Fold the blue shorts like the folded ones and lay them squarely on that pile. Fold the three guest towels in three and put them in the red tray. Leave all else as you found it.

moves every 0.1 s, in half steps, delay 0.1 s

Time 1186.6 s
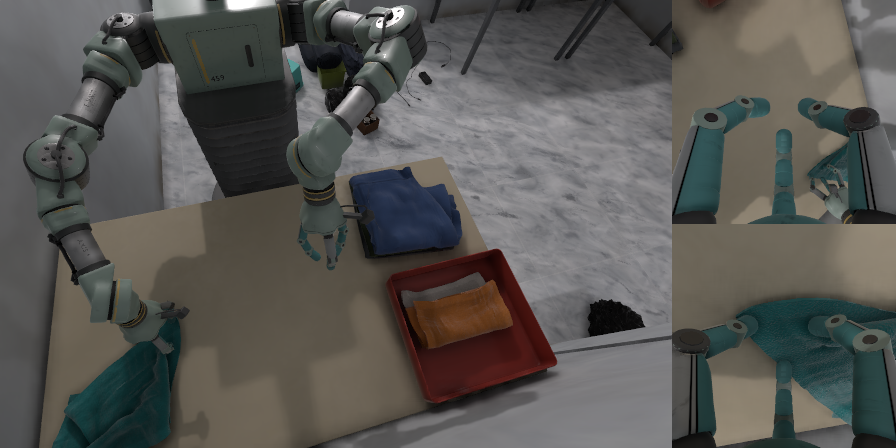C564 R401718279501599488466489407058t500462647i531518647m468518647e371637347 L503666312512588455523453415033t500524646i521488646m479488646e533599397

hold
Rt500494500i502501500m499501500
R501502506501498502500
R501502506504496503500t500496500
R501502506505494502500t500498501
R503502505507494501500t500498500i498499500m502499499
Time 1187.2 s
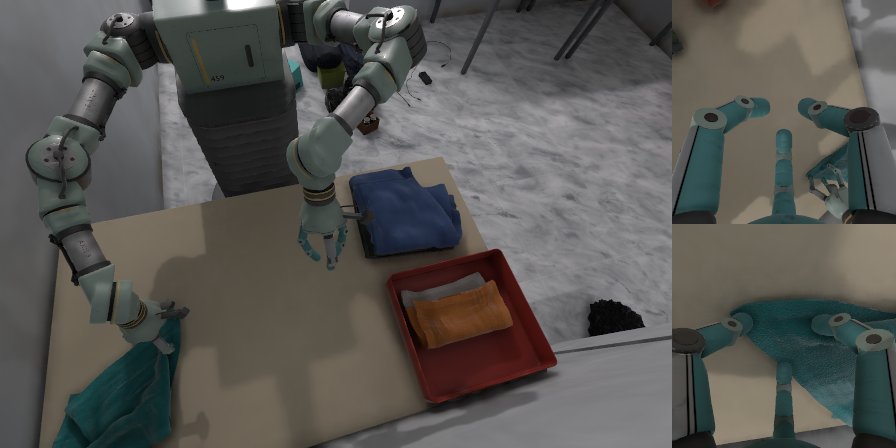C564 R401718279500599489467490406064t500458647i534519647m467519647e372637347 L503666312512588455523453415033t500524646i521488646m479488646e533599397

R503502505508494502500t500504499i494496498m507496498
R503502505510494501500t500507499i491495498m510494498
R501500506510494501500
R501498506507494501500i496498500m504498500
R501498506505496502500t500503500
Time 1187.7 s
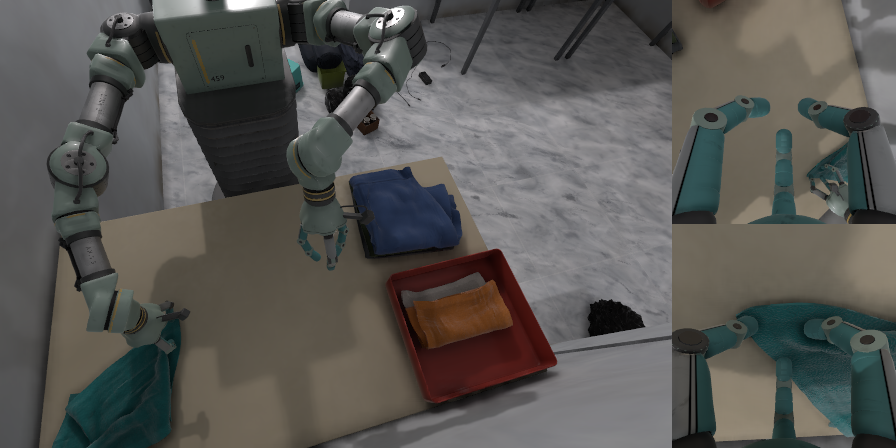C564 R402719279500600497472497404047t500464646i526515645m475514645e379640346 L503666312512588455523453415033t500524646i521488646m479488646e533599397

R501500506503496501500
hold
Ri500500501
Ri501500501m499500501
R499498507t500500501
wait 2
R499500507
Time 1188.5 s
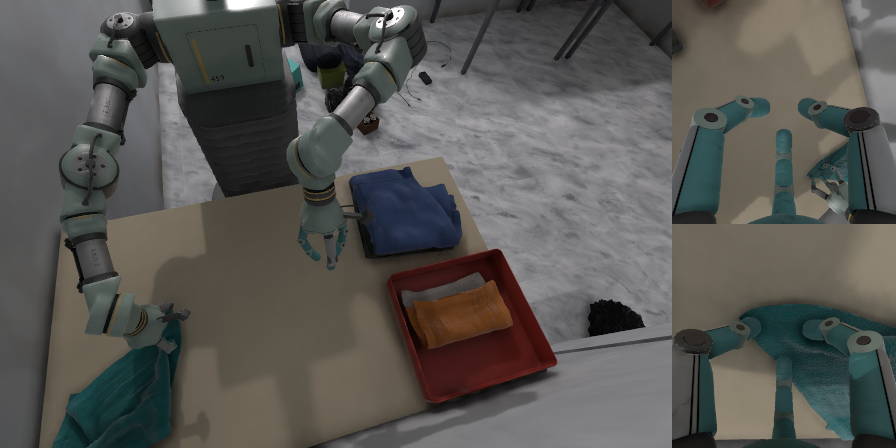C564 R402719279500600499474499403045t500466647i525515646m475514646e382642346 L503666312512588455523453415033t500524646i521488646m479488646e533599397

R499502507m500500501
hold
hold
R499504507t500501500i500500501
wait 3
Rt500503499i497498499m503498499
Rt500512497i487492495m514492495
R499506507t500521492i476486487m525486487
R499504507t500526489i470482481m530483481
Rt500520491i476486485m524486484
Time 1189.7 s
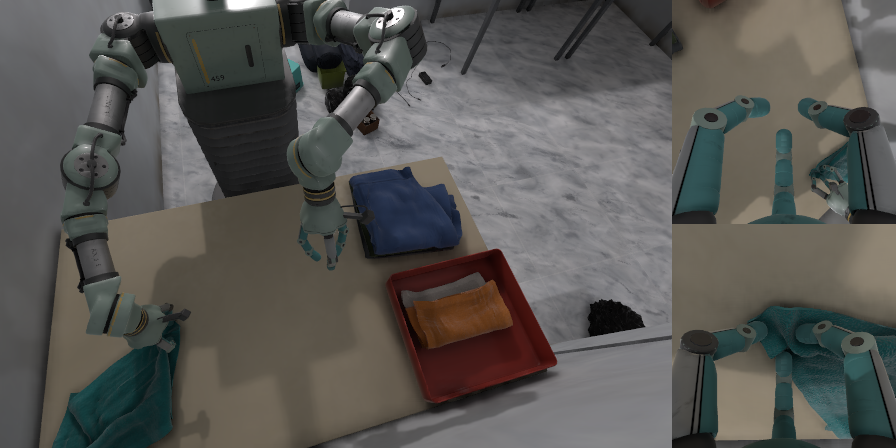C564 R402720279500600499474499403021t500477644i515509642m486508643e383643346 L503666312512588455523453415033t500524646i521488646m479488646e533599397

R499498507t500513495m519491489
R499500507t500512495
Rt500513494i480491487m520491487
R499504507t500515493i478490486m521490486
Rt500516492m522490486
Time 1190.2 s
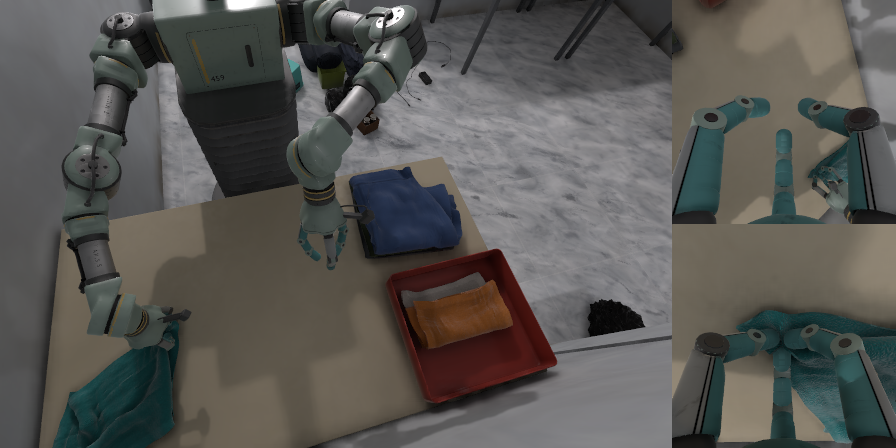C564 R402720279500600499474499403006t500486642i510503640m492502640e383643346 L503666312512588455523453415033t500524646i521488646m479488646e533599397

Ri477489485m522490485
Rt500517491m523489484
Ri476489483m523489483
hold
Rt500517490i476488483
R499504507
hold
Rm524488482
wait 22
R499498507
R499496507500502500500
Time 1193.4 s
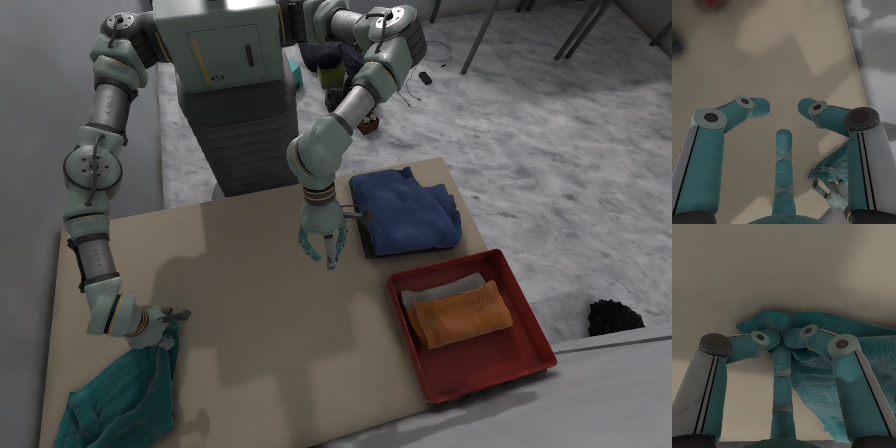C564 R402720279500600499474499403005t500487643i509503642m492502642e383643346 L503666312512588455523453415033t500524646i521488646m479488646e533599397

R499492507500504500500
R498484508500506500500
R499476510500506500500
R498468508498506501500t500518490i475488482
R500464509498508501500
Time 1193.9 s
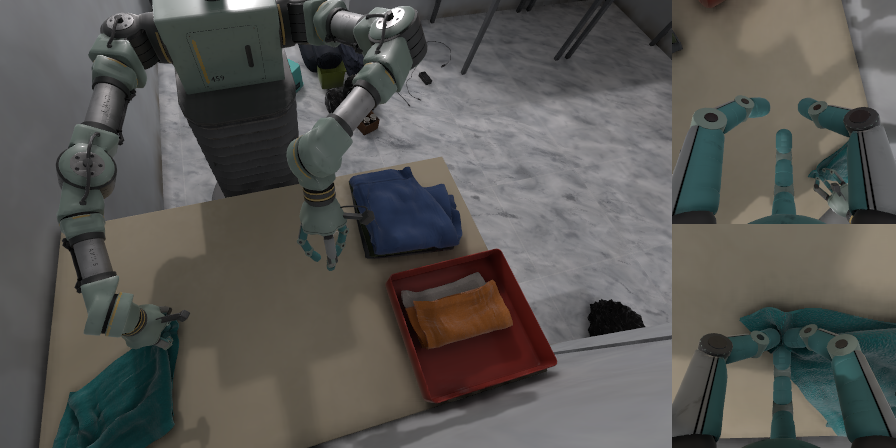C564 R402718279500600499471499404005t500487643i509503642m492502642e382641346 L503666312512588455523453415033t500524646i521488646m479488646e533599397

R499462507497510499500
R499464507497510499500i475488481m525488481
R501466506497510499500
R501466506497510499500t500519489
R500464504496510500500
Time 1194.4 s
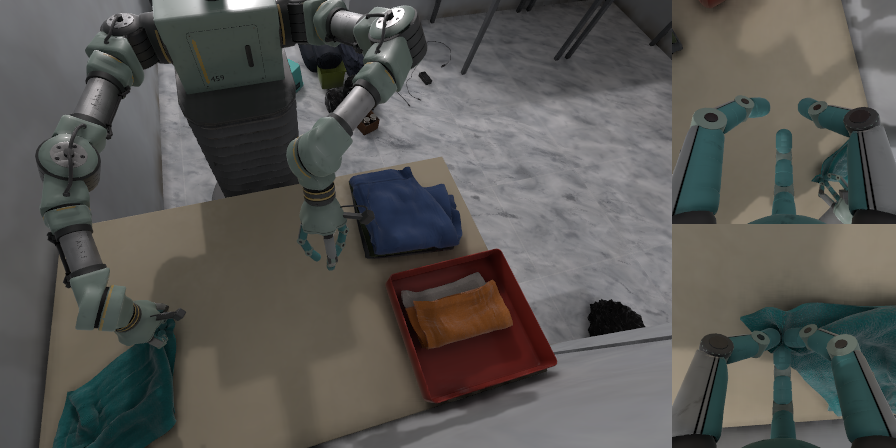C564 R402711279500600497464497407005t500487643i509503643m492502643e378635346 L503666312512588455523453415033t500524646i521488646m479488646e533599397

R500464504496510500500i474488481
R501466506496510500500
R501470506497508499500
R500474504497508499500
R500480504
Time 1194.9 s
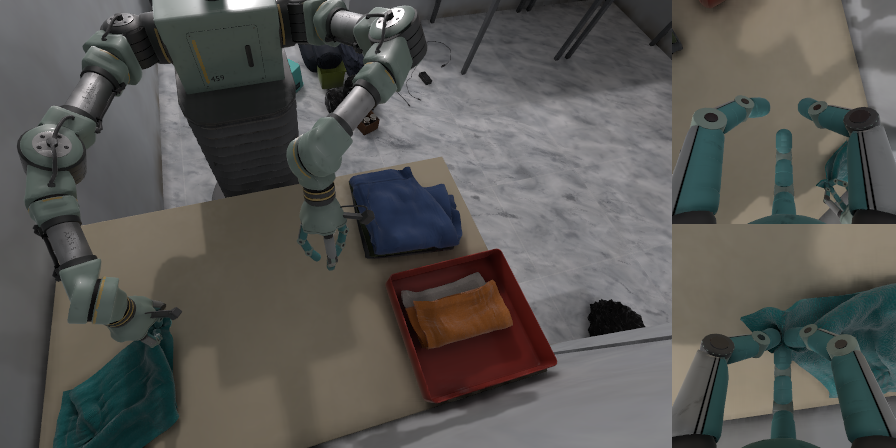C564 R402704279500600494457495410005t500487644i510503643m492503643e374629347 L503666312512588455523453415033t500524646i521488646m479488646e533599397

R500486504
hold
R500494504
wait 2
R500492504498502501500 L500496504t500504500i503498500m497498500
R500486504 L500496504499500503500
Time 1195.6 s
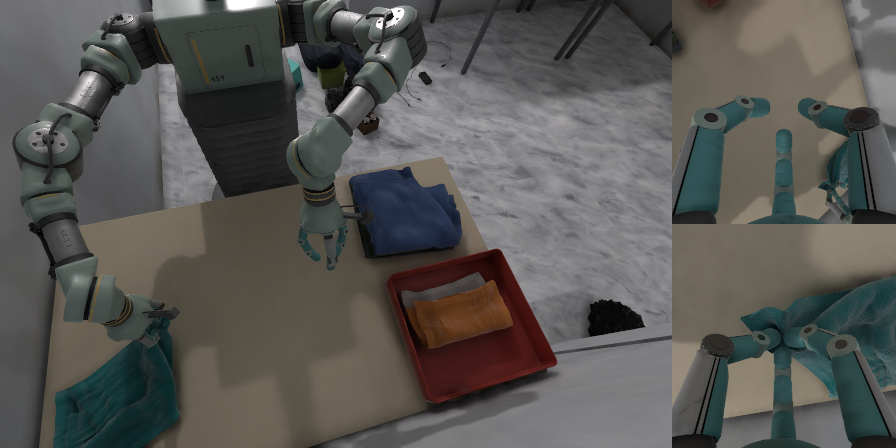C564 R402702279500600494456494410005t500487644i510503643m492503643e374627347 L503666312512588455523453415033t500524646i521488646m479488646e533599397

R498474505497502499500 L501494506501500506500
R499462507497504499500 L500492509501500511500
R501448506497504499500 L500490512501500515500
R504438507497506499500 L499488514502500517500
R504430507497506499500 L500490516503498519500
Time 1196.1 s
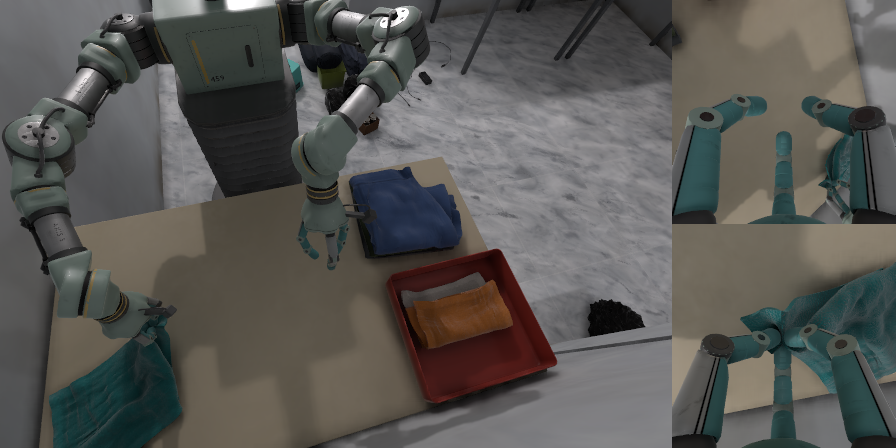C564 R402696279500600492454493412005t500487644i510503643m492503643e372623347 L503665313507589455526455415040t500528646i524486646m476486646e536600398

R505428509497506499500 L498488517503498521500
R507428508497506499500 L498490517503498521500
R507430510497506499500 L498490517503500521500
R509430509497506499500 L496490518504500520500
R509432509497506499500 L497490520503500521500
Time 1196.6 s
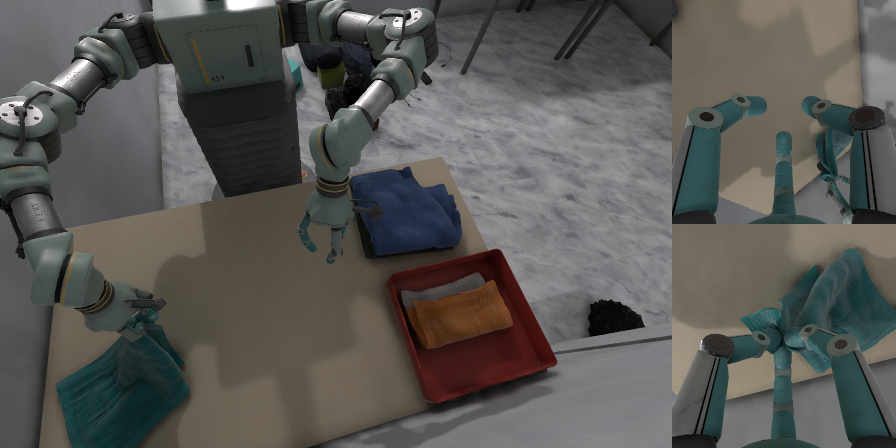C564 R404681280500599490450491414005t500487644i510503643m492503643e371614349 L502664316494590457533462414040t500528646i524486646m476486646e542602402

R509432509497506499500 L497490520502500520500
R510432510496506500500 L497490520502500520500
R511432512496508500500 L497490520503500519500
R512432509 L497492520503498521500
R512434509497506499500m525487480 L495492521501498522500
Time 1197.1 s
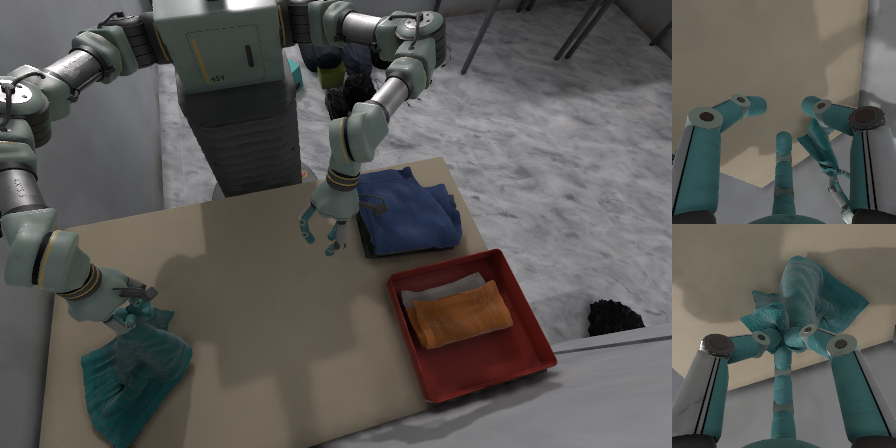C564 R406667281500599487446489417005t500488644i510503643m493503643e372606352 L501662320480589459539469413040t500528646i524486646m476486646e547605405

R512434509497506499500 L495494521499498523500
R512434514499506498500 L495492523496498523500
R514434517499506498500 L493494524496498523500
R518434520499506498500i473488480 L493492524495498523500
R519436522499506498500 L491494525495498523500
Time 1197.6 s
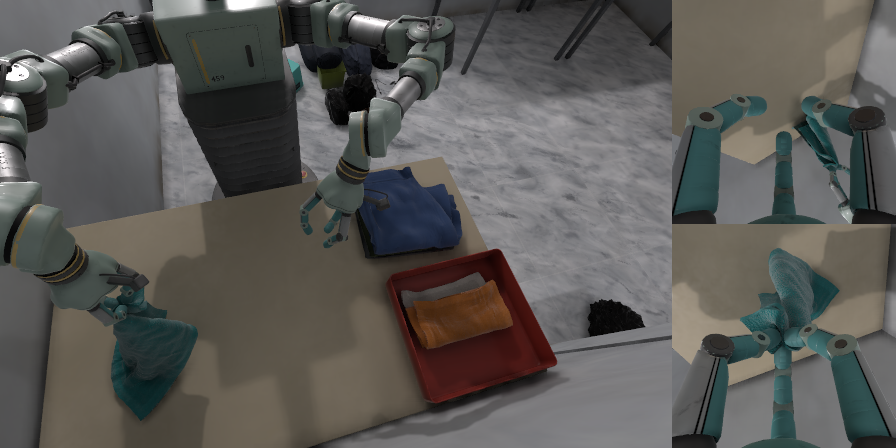C564 R409652283500599486442489420004t500487644i510503643m493503643e375598354 L499661324466584458545476414040t500528646i524486646m476486646e554610410

R520436523501506497500 L489494526493498524500
R521436525501506497500 L488494527493498524500
R522436529500506500500 L486494528493496524500
R523436531500506500500 L486494528493496524500
R524438532500506500500 L485496526496498525500
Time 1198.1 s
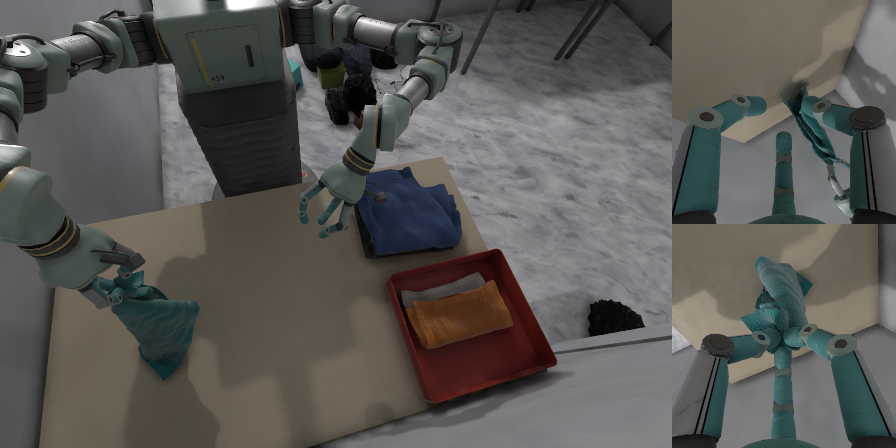C564 R414638287501599486438489422004t500488644i510503643m493503643e379591357 L497660329452574454551480416040t500528646i524486646m476486646e562617417

R525440534499506498500 L485496526496498525500
R525444534499506498500 L482496526495498523500
R526446536501506497500 L482498526493496524500
R526448536501506497500 L480498527493498524500
R526448536501506497500 L482498526493498524500
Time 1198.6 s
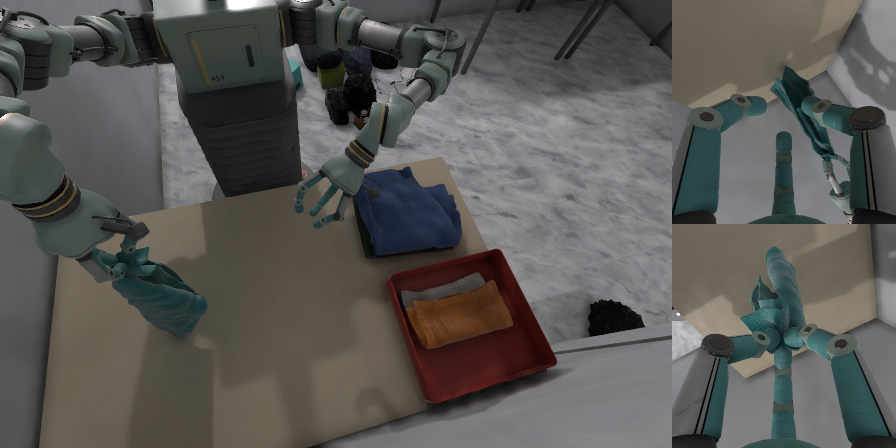C564 R420625294501599485434490425004t500488644i510502643m493503643e383584362 L493659334440562449556487418040t500528646i524486646m476486646e567625424

R526450536502506499500 L481498524492498523500
R525454537502506499500 L480500522492496523500
R526458540504506500500 L477500521491496521500
R527458542504508498500 L477498520491496521500
R529458546504508500500 L472498520490496519500
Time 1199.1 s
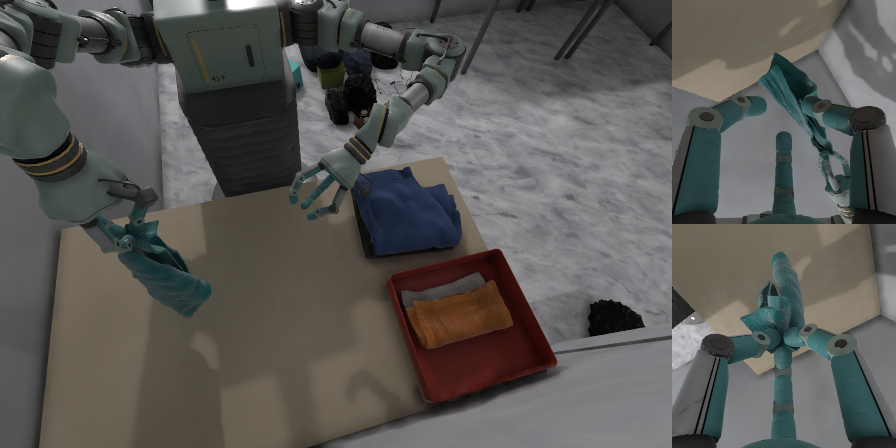C564 R427615301501599487431491428004t500488644i510502643m493503643e389579366 L489659339431547444560492420040t500528646i524486646m476486646e570632429

R528460546504508498500 L471500518490496519500e502520508
R529460550504506500500 L468500517490496519500e502518504
R529464550504506498500 L467502515491496521500e502518504
R530466552504506500500 L467500515490496519500e501526502
R529468550504508498500 L467500515490496519500
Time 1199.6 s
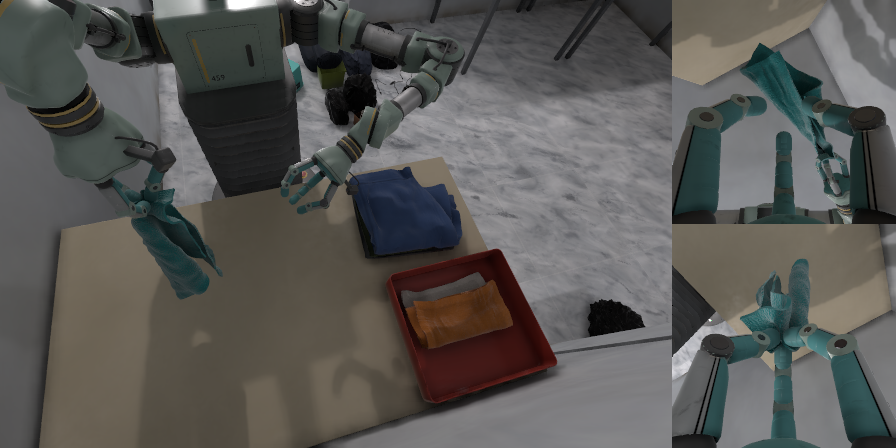C564 R434606311501599490427494432004t500487644i510502643m493503643e395574371 L483659342427532439563496423040t500528646i524486646m476486646e571637432

R526472547504506498500 L469498515491498516500
R522478540504504498500 L471498514492498515500
R515486531 L478498510
R509490520502502499500 L483498507497498506500
hold
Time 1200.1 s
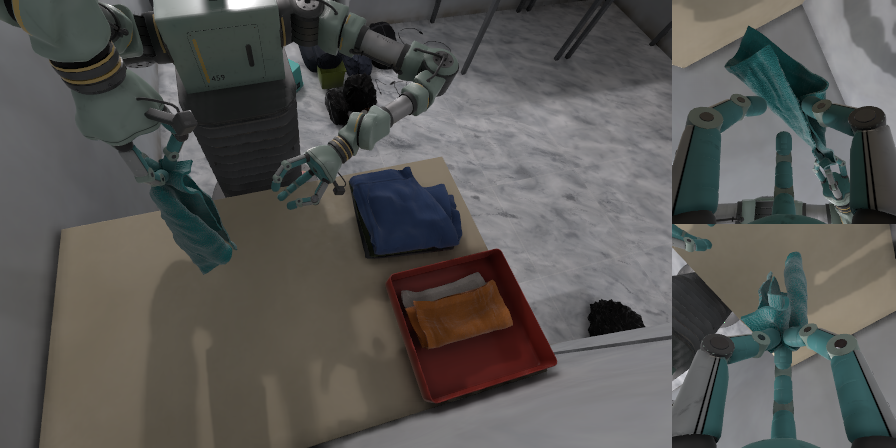C564 R441600320502600492424496435004t500487644i510502643m493503643e398570375 L478659345425519436565499424040t500528646i524486646m476486646e571646433

hold
hold
hold
hold
hold
